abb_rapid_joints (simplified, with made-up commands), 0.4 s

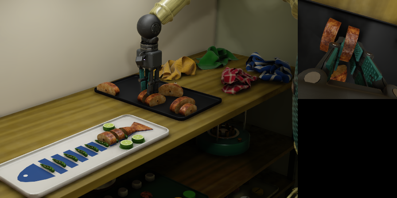R joints 132 46 29 113 -71 -56 -11, 672 -320 48, 0 1 -100, 83 -55 -1, 23. Torso joints 609. Base. Camera 353 1331 656, 18 -92 -36, -98 -19 0
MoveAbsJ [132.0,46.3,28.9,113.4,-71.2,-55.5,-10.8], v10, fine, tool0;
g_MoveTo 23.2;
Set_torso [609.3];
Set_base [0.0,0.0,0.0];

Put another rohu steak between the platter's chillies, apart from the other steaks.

MoveAbsJ [134.7,46.8,30.3,113.6,-69.2,-58.6,-11.1], v100, fine, tool0;
g_MoveTo 19.9;
